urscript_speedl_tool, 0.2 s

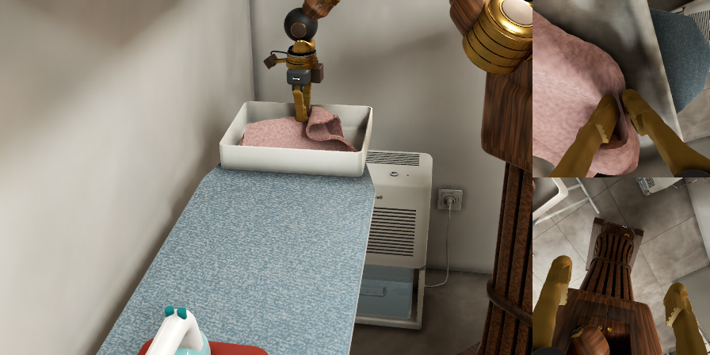R 389 373 1551, 0 100 0, 84 0 54, 100. L 55 653 1496, 1 100 3, 33 -3 94, 6. Camera 1566, -2 48 88, 100 4 0

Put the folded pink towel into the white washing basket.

speedl(in_tool([0.000, 0.000, 0.000, 0.00, 0.00, 0.00]), a=5) # right
rq_move(0) # right
speedl(in_tool([-0.007, -0.035, -0.090, -0.17, 0.00, 0.01]), a=5) # left
rq_move(244) # left
